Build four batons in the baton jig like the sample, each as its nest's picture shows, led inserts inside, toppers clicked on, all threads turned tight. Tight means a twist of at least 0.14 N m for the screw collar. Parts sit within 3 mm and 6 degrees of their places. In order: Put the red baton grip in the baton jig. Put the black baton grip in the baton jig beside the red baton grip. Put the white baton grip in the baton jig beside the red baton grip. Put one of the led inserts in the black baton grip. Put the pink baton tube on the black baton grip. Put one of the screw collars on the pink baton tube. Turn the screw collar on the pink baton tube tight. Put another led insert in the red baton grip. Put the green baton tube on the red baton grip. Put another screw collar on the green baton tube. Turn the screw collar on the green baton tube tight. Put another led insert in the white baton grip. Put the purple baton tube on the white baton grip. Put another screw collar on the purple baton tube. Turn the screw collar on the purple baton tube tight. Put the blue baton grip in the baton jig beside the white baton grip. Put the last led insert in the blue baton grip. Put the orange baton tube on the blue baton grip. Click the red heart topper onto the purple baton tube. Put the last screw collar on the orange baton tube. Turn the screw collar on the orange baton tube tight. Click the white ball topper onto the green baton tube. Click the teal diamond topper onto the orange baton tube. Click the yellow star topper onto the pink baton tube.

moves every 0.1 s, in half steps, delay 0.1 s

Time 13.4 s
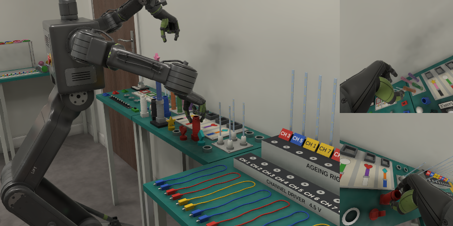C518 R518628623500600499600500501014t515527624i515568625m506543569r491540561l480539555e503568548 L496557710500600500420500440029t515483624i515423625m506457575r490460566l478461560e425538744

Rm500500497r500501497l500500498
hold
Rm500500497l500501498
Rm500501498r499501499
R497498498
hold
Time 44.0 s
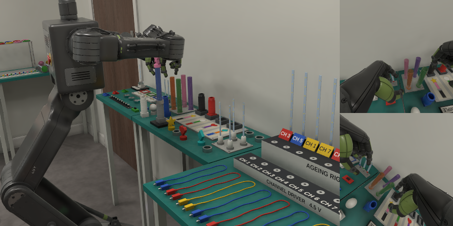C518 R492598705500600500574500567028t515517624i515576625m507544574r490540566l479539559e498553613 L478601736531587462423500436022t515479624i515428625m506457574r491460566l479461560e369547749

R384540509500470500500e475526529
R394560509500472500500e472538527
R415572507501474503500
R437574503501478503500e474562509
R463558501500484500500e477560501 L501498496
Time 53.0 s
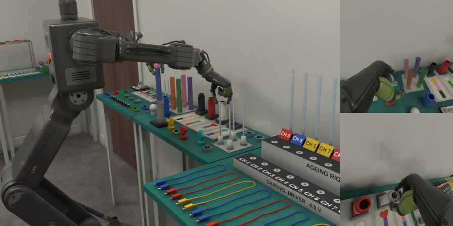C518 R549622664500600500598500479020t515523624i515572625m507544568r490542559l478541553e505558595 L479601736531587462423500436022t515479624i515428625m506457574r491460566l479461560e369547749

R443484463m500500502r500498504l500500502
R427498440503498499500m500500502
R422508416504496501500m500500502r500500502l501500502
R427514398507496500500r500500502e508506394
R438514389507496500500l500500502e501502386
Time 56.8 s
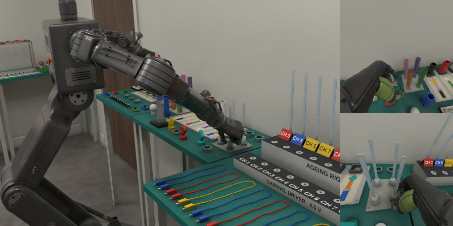C518 R547641592496588547600501508010t516529624i516564625m507543573r490540565l479539559e486558515 L479601736531587462423500436022t515479624i515428625m506457574r491460566l479461560e370547749

Rt500502501i500498501
Rt500501500i500499500l500500501
R500498500t501510498i501490498m500500498r500500498l500501498
Rt501515496i502485495m500500497r500500497l501500497
R498498499m500500497r500500497l501501497
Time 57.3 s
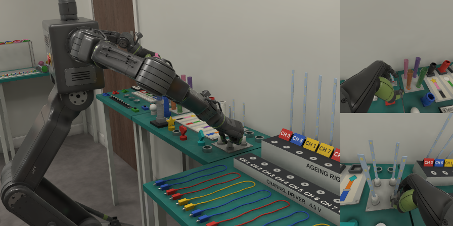C518 R547641592496588547600501508008t515530624i516563625m507543574r490540566l478539560e486558515 L479601736531587462423500436022t515479624i515428625m506457574r491460566l479461560e370547749

Rm500500497r500500497l501501497
Rm500500497r500500497
R498498499m500500497r500500497l500500498
Rt501514496m500500497r500500497l500500498
hold
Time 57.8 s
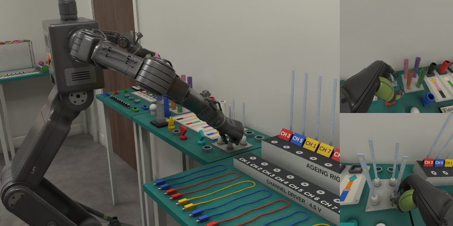C518 R547641592496588547600501508005t515532624i515561625m507544568r490540560l479540554e486558515 L479601736531587462423500436022t515479624i515428625m506457574r491460566l479461560e370547749

Rm500500497r500501497l500501498
R498496499
R498486499m500500497l500501498
R497470498497500501500m500501498r499501499
R483458500
R462452505500500500500
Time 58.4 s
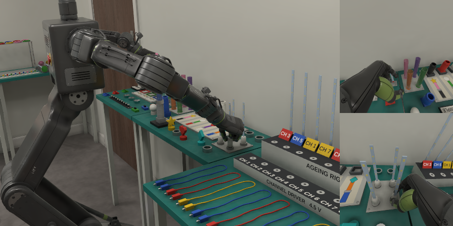C518 R547637592496588546600501508006t515532624i515561625m507544563r490541556l478541551e486556515 L479601735531587462423500436022t515479624i515428625m506457574r491460566l479461560e370547749

R436450519r500502499
R414450536
R408452558e498492496
R416458578
R431462596
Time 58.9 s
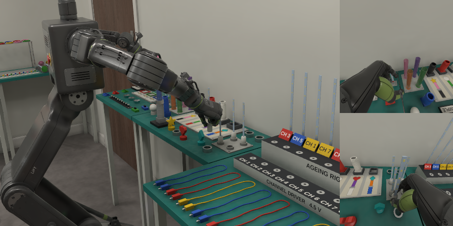C518 R527624602496588547600501507006t515532624i515561625m507545563r490543556l478542551e481553510 L479600735531587462423500436022t515479624i515428625m506457574r491460566l479461560e370547749

R447468607
R465472614e574522590
R478476619
R490478622
R499482624e555516624
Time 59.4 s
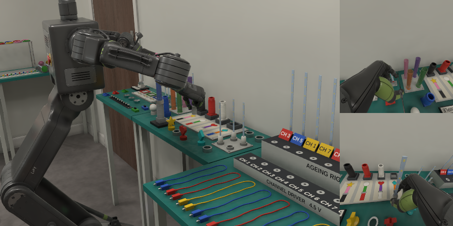C518 R516616633495588546600501508006t515532624i515561625m507545563r490543556l478542551e498559530 L479601736531587462423500436022t515479624i515428625m506457574r491460566l479461560e370547749

R508484622e544508623
R514486620e530506621
R520490619e519504616
R524492619e509502616
R529494620e499502616
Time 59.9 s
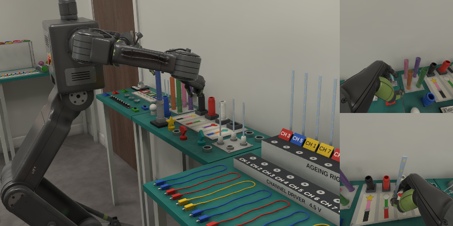C518 R520613667495589546600501508006t515532624i515561625m507545563r490543556l478542551e508561564 L479601736531587462423500436022t515479624i515428625m506457574r491460566l479461560e369547749

R531498617e490502612
R530500604503500499500e484502601
R528500590e479502590
R520500563e480502567
R514500536
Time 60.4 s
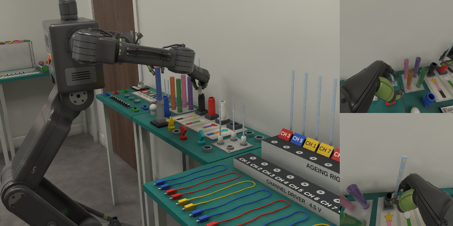C518 R528614696495588547600502508006t515532624i515561625m507545563r490543556l478542551e505562593 L479601736531587462423500436022t515479624i515428625m506457574r491460566l479461560e369547749

R507500515
hold
hold
R501498496
hold
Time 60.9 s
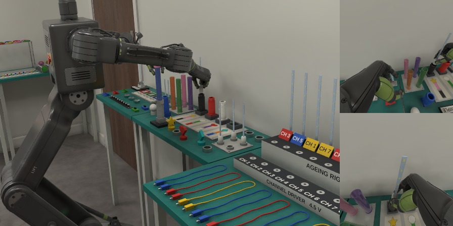C518 R529614700495588547600501508006t515532624i515561625m507545563r490543556l478542551e503562598 L479601736531587462423500436022t515479624i515428625m506457574r491460566l479461560e369547749

hold
hold
R501498496
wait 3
R498496499491500499500
R497496505475500497500
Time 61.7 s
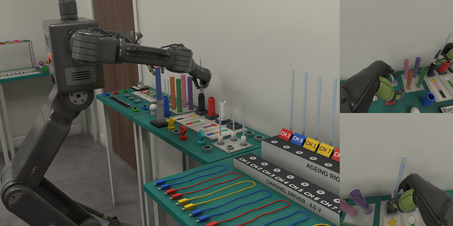C518 R530614699496588547600501508006t515532624i515561625m507545563r490543556l478542551e503562598 L479601736531587462423500436022t515479624i515428625m506457574r491460566l479461560e369547749

R496498509466500496500
R496502512463500497500
R498502510471500497500
R497500508484500499500e475508539
R499500502503500499500
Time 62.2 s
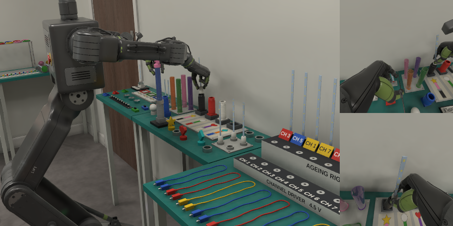C518 R529615701498598522600500508006t515532624i515561625m507545563r490543556l478542551e498557612 L479601736531587462423500436022t515479624i515428625m506457574r491460566l479461560e369547749

R501500491523500502500
R501500484533500501500
R501504481533500501500
R497504486528500502500
R497506491518500503500
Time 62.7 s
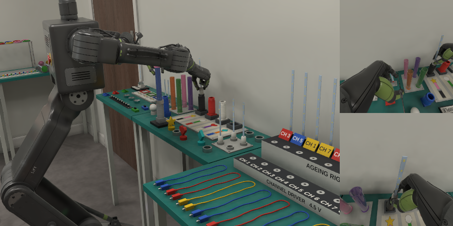C518 R530616700497592539600500508006t515532624i515561625m507545563r490543556l478542551e501564602 L479600735531587462423500436022t515479624i515428625m506457574r491460566l479461560e370547749

R497508493509500501500
R498510496504500501500
R501510496
R501508496
R499508497
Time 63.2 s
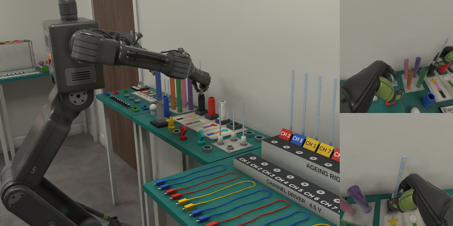C518 R529619699496588547600500508006t515532624i515561625m507545563r490543556l478542551e502567598 L479601736531587462423500436022t515479624i515428625m506457574r491460566l479461560e369547749

R499508497
hold
hold
Rt501511497i502490497 L517498497507496505500
R498500496t500504499i500496499 L538500497515490513500
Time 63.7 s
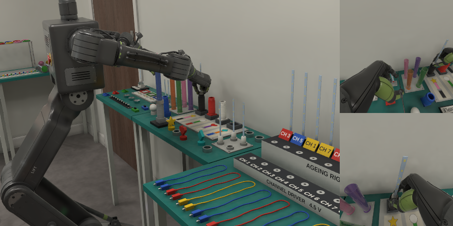C518 R529620699496588547600500508006t515532624i515561625m507545563r490543556l478542551e501568598 L479601736531587462423500436022t515479624i515428625m506457574r491460566l479461560e369547749

Rt500499500i500501500 L571498496525484524500
R500498493t500497500i500503500 L597496494533476533500e667558502
R501492484t500495500i500504500 L609492493537474535500e692542483
R502486472t500499500i500499500e513488478 L605492493534476536500e684520462
R496480456502498501500t500494500i500505500m500499502r500499502l500499501e519486459 L576496492527482528500
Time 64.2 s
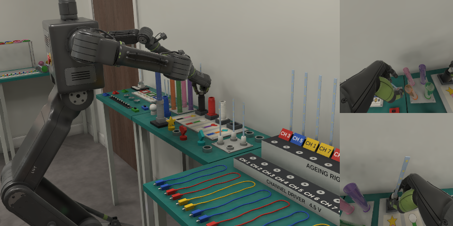C518 R529620698496588547600501508011t515529624i516565625m507545563r490543556l478542551e502568596 L498601737514598487435499424022t515479624i515428625m506457574r491460566l479461560e403559749

R487478438502496501500t500488500i500512500m500499506r500498504l500499503 L545496495517488517500
R475486417502492501500m500498507r500497505 L517498500507494507500
R464496402503488499500i500508500m499500506r500499506l501499505 L503498499
R460504389503486499500t500497500m499500505e506502382
R462508383503486502500r500501503l500500503e498496377
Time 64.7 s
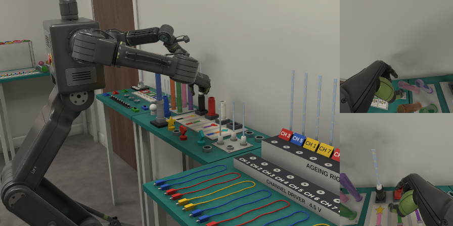C518 R526617682494588548599501512027t515518624i515576625m507543570r490541560l478540554e507567576 L510601737500600500443500418022t515479624i515428625m506457574r491460566l479461560e423560743

R468510381503486502500r500500502l500500502e486496373
R472512379503486502500m500501501r500500502l500500502e474492372
R478512378503486502500e462484372
R484512379504486501500r500499501e453476375
R491514379504484501500l501499501
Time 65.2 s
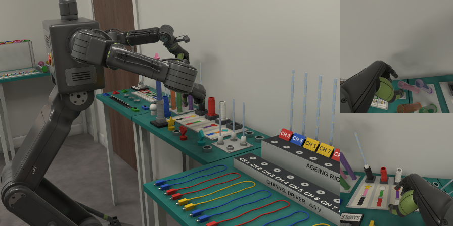C518 R517620647486586549597501525030t515516624i515578625m506544574r490541565l478540559e502565541 L510601736500600500442500418022t515479624i515428625m506457574r491460566l479461560e423560743

R500516378503484502500
R508518379503486502500
R514522385503486502500
R518524408503488502500
R521522432502490501500
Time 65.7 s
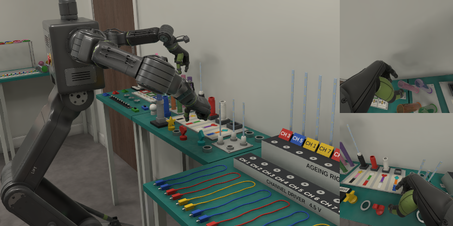C518 R516624618479584550593501537030t515516624i515578625m506544574r490540566l479539560e485556513 L510601736500600500442500418022t515479624i515428625m506457574r491460566l479461560e423560743

R518522442502492501500e496468492
R516522453502492501500e506464499
R512518465e518468513
R510518478500496500500
R509518480
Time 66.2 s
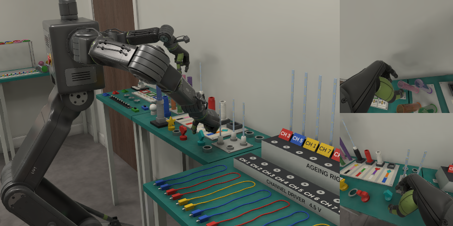C518 R522630600474582551590501544030t515516624i515578625m506544574r490540566l479539560e483547511 L510601736500600500442500418022t515479624i515428625m506457574r491460566l479461560e423560743

R510518478500498500500e522482520
R509518477500496500500e508498506
R506518477e505508503
R506520480500496500500e510508507
R506520485500496500500e510510510
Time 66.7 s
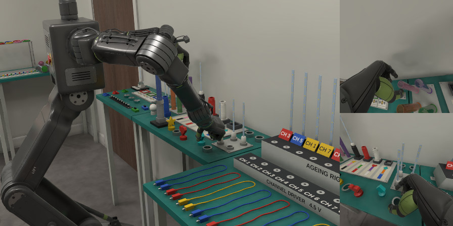C518 R525636594473582550588501547030t515516624i515578625m506544574r490540566l479539560e487543515 L510601736500600500442500418022t515479624i515428625m506457574r491460566l479461560e423560743

R504514491e505508506 Le501504498
Re500502500
R500496500500500500500
R497498501
hold
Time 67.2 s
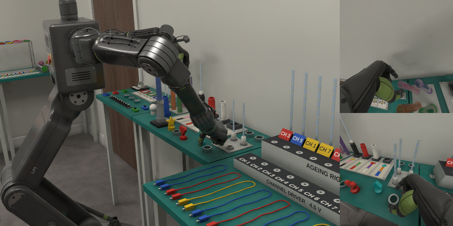C518 R527639591471582550587501549030t515516624i515578625m506544574r490540566l479539560e489544516 L510601736500600500442500418022t515479624i515428625m506457574r491460566l479461560e423560743

hold
hold
R496498502 L497498501
L498498503
R496496502
hold
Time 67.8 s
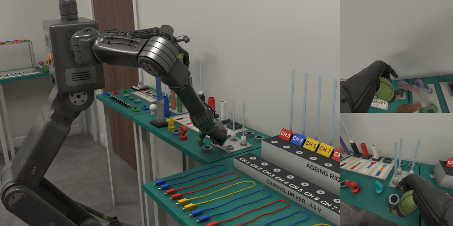C518 R526639592471582550587501549030t515516624i515578625m506544574r490540566l479539560e489544516 L510601737500600500442500418022t515479624i515428625m506457574r491460566l479461560e423560743

hold
hold
L497514501502500501500t500498500i500501500
L497530501t500493499i500506499m500500499r500500499l500499499
L497536501t500498500i500501500m500500501r499500500l500499500
L497530501t500494499i500506499m500500499r500500499l500500499
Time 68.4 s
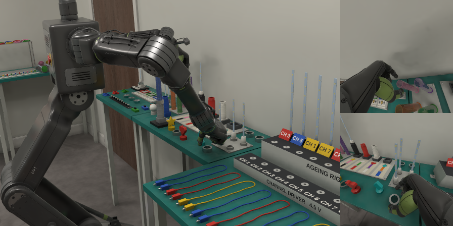C518 R526639592471582550587501549030t515516624i515578625m506544574r490540566l479539560e488544516 L510604737499600501442500418019t515476624i515429625m506457574r491460566l479461560e423562743

L497518501t499500500i500501500m500500501r499500500l500501500
Lt500494499i500506499m500500499r500500499l500500499
Lt500500501i500500501m500500501r500500501l500500501
Lt501495499i501505499m500500498r500500498l500500499
Lt501491498i501510498m500500497r500500497l501500497
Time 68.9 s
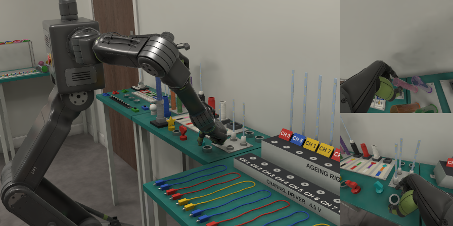C518 R526639592471582550587501549030t515516624i515578625m506544574r490540566l479539560e488544516 L510609737499600501442500418011t515471624i515434625m507457573r490460565l479461559e423564742

Lt501487497i501513497
Li501511497m500500497r500500497
L497500501t501488497i502512497m500500497r500500497l501500498
Lt501487497m500500497l500500498
Lm500500497r500500497l500500498
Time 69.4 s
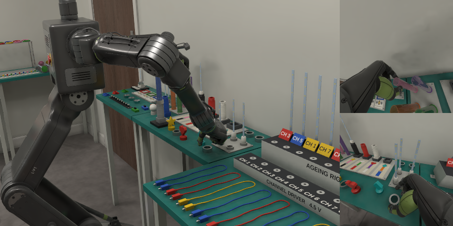C518 R526639592471582550587501549030t515516624i515578625m506544574r490540566l479539560e488544516 L510609737499600501442500418008t516469624i515436625m507457569r490460562l479461556e423564742

Lm500500497l500499498
hold
L500498500i501513496m500499497r500499498l500499498
L500486500
L498470499e502482504
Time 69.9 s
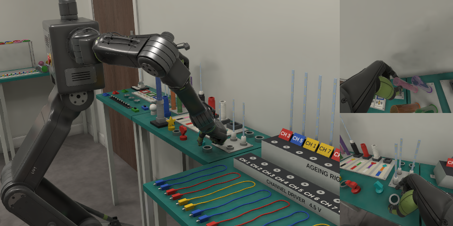C518 R526639592471582550587501549030t515516624i515578625m506544574r490540566l479539560e488544516 L510609737499600501442500418008t516469624i515436625m507456565r490460558l479460553e423564742

L495444494t500488496i502513496m500499499r500499499l500499499
L489424488
L484404474
L480390459r499498499
L488384450e529450493
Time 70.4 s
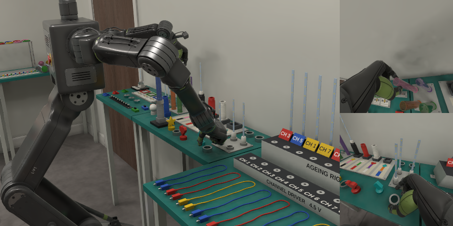C518 R526639592471582550587501549030t515516624i515578625m506544574r490540566l479539560e488544516 L509596735499600501443500418009t515469624i515436625m507455563r490459556l478459551e424557743

L499384448
L512384448e550430477
L527388448e549400468
L541394448e546386459
L551404448e549398444
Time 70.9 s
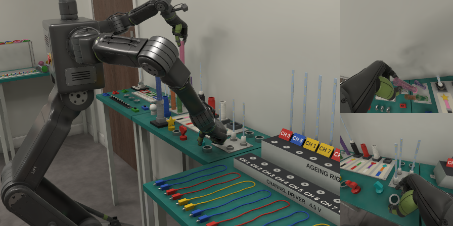C518 R526639592471582550587501549030t515516624i515578625m506544574r490540566l479539560e489544516 L510562720499600501442500418009t515469624i515436625m507455563r490457556l478458551e435538738

L557424449e554428436
L557448449e556458434
R499498502 L549470454
L537486460
L522496472
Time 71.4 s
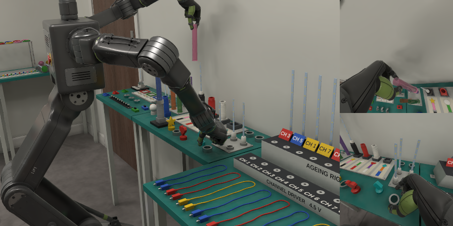C518 R526639592471582550587501549030t515516624i515578625m506544574r490540566l479539560e488544516 L525544706499600501443500418009t515469624i515436625m507455563r490457556l478458551e448521722

L510498482
L502500494
hold
hold
hold
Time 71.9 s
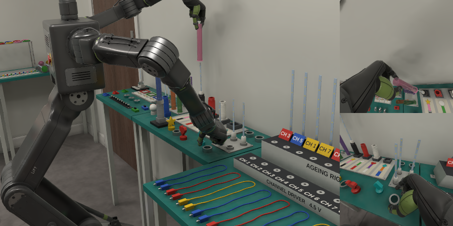C518 R526639592471582550587501549030t515516624i515578625m506544574r490540566l479539560e488544516 L529544701499600501442500418009t515469624i515436625m507455563r490457556l478458551e452520718

hold
hold
hold
hold
L494512501501500498500
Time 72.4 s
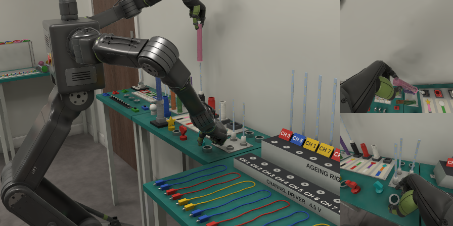C518 R526639592471582550587501549030t515516624i515578625m506544574r490540566l479539560e488544516 L529544701499600501442500418009t515469624i515436625m507455563r490457556l478458551e452520718

L494526501501500496500
L496544499
L497556501
L497572501e498534513
L497584501
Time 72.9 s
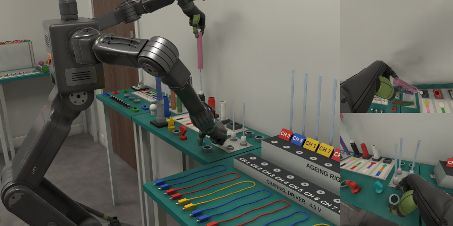C518 R526639592471582550587501549030t515516624i515578625m506544574r490540566l479539560e488544516 L529555701501600501443502418009t515469624i515436625m507455563r490457556l478458551e451526721

L496590502
L496584502
L497566501
L497542501
L497518501
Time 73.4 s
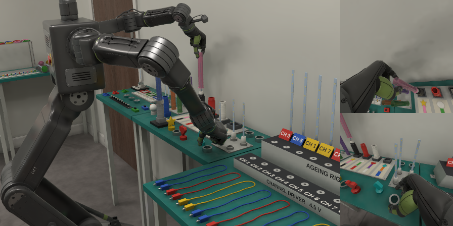C518 R526639592471582550587501549030t515516624i515578625m506544574r490540566l479539560e488544516 L529577701501600501442502418009t515469624i515436625m507455563r490457556l478458551e451537724

L496504502
hold
hold
L497498501
L499502502
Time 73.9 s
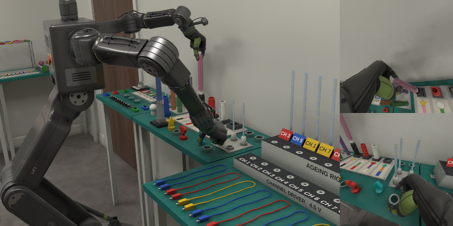C518 R526639592471582550587501549030t515516624i515578625m506544574r490540566l479539560e488544516 L529579701501600501442502418009t515469624i515436625m507455563r490457556l478458551e451539724

L499504502
L499506502
L497508501
L497508501
L496508502
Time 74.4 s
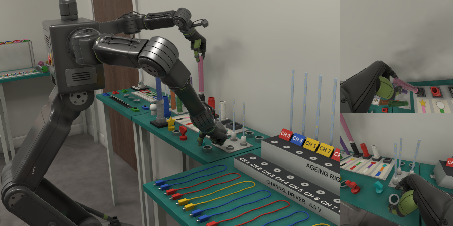C518 R526639592471582550587501549030t515516624i515578625m506544574r490540566l479539560e488544516 L529580701501600501442502418009t515469624i515436625m507455563r490457556l478458551e451540724

L496508502e500498500
L497508501
L497504501500500500500
L497506501
hold
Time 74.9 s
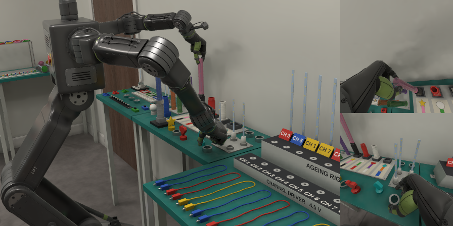C518 R526639592471582550587501549030t515516624i515578625m506544574r490540566l479539560e488544516 L529583701501600501442502418009t515469624i515436625m507455563r490457556l478458551e451540724

hold
hold
R499510502t500503500i500498500 Lt500494498i501507498
R498524503501500498500t500508499i500493499m500500499r500500498l500501499e501530503 L497500501t500499500i500501500
R496528502t500503500i500498500m500499500r500501500l500501500e499536502 Lt500502500i500498500
R498526499t500507499i500493499m500500498r500501499l500500498e499526502 L497496501t500504500i500496500
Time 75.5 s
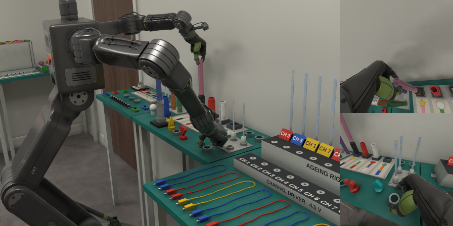C518 R526642592471582550587501549026t515519624i515575625m506544574r490540566l479539559e489547516 L529583701501600501442502418010t515470624i515436625m507455563r490457556l478458551e451541724

R499514502t500503500i500497500m500500501r500500501l500500501e502514504 L497486501
Ri500496500e504508505 L496472502t500501500i500499500m500500501
R497498501t500499500i500501500l500500501 L493456503t500504500i500497500m500501505r500501502l500501501
Rt500505499i500495499m500500499r500500499l500500499 L487450505500502500500t501504500i500497500m500501506r500502506l501502505
Rt501511498i501490498m500500497r500500497l500500497 L468464514500506500500t501504500i500497500m500500506r500501505l500501504
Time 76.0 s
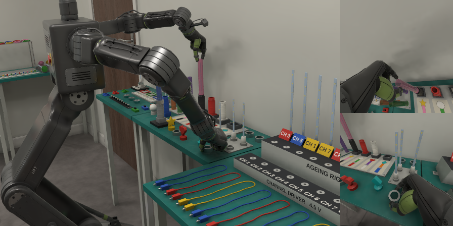C518 R526646592472582550587500549019t515523624i516571625m506543574r490540566l479539560e488551516 L529580701501600502442502418015t514474624i515432625m507455563r490457556l478458551e451538724

Rt501512498i501488498l501500497 L445488523500506500500m499500506r500503504l500501503
Rt501512498i501488498m500500497r500500497 L423514534499508502500m499501505r500502504l501502503
Rt500513497i501487497m500500497r500500497l501501498 L407534540499512502500m500500502l501501503
Rm500500497l500500498 L399546544499512502500m500500502e406520569
Rm500500497r500500497l500500498 L400548542499512502500r500499501l500500501
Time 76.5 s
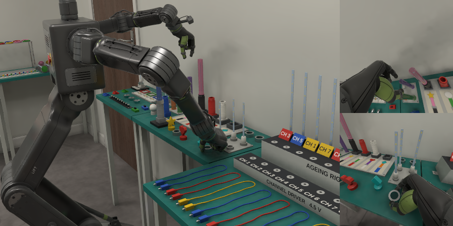C518 R526646592472582550587500549017t515525624i515569625m506544570r490540562l479540556e488551516 L513578708501600501437502423021t515478624i515428625m506457573r490461564l479462557e437539737

Rt501513497i502487497m500500497l500500498 L409546537499510502500r500499501l500500501
Rm500500497r500501497l500501498 L422538531499510502500r500499501
L444526524l501499501
Rm500501497l500501498 L465514515499504502500r500500501
Rr499501498 L484506506
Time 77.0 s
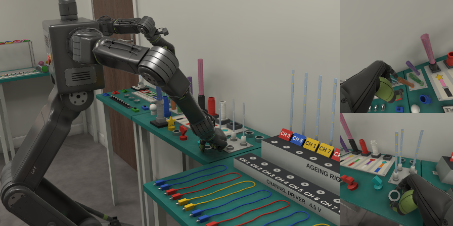C518 R526646592472582550587500549017t515525624i516569625m506544565r490541558l479541553e488551516 L491589717500600501430501429021t515478624i515428625m506457574r490460566l478461559e414544748

L494500501
hold
Rr500502499l500501499
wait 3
L500498500
hold
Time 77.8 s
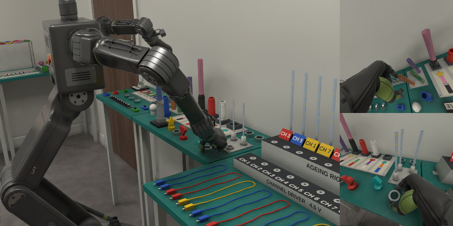C518 R526646592472582550587500549017t515525624i516569625m506545563r490543556l478542551e488551516 L489590718499600500429500429021t515478624i515428625m506457574r490460566l479461559e412545749

hold
hold
R497484501
R493468503
R484444516500504500500
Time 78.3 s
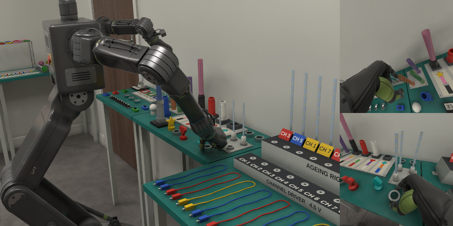C518 R526644592472582550587500549017t515525624i516569625m506545563r490543556l478542551e488550516 L489590718499600500429500429021t515478624i515428625m506457574r490460566l479461559e412545749

R472426534500508500500
R467414555500510500500
R469412573500510500500
R475414585498510499500
R481418591498510499500
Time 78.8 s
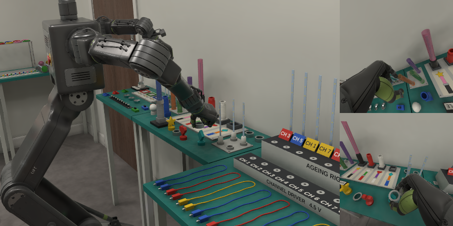C518 R519623606476582552591501541017t515525624i516569625m506545563r490543556l478542551e483544511 L489590718500600500429500429021t515478624i515428625m506457574r490460566l479461559e412545749

R484422596500510500500e546490542
R489426600502510501500e558480564
R497428603500510500500
R501430603500510500500
R504432603500508500500
